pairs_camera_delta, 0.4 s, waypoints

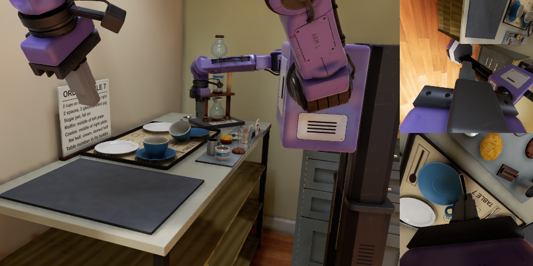R 0 -79 1573, -2 97 26, 45 24 -86, 6. L -174 -57 558, 13 68 72, 36 -71 61, 0. Base. Camera 464, 2 -96 -26

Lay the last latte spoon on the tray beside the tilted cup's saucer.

R: position x=+14 y=-35 z=+94 rotation rx=-0.6 ry=+28.7 rz=+7.9 grip=-6 | L: position x=+0 y=+0 z=+0 grip=+1 | base forward=+0 left=+0 turn_left=+0.0
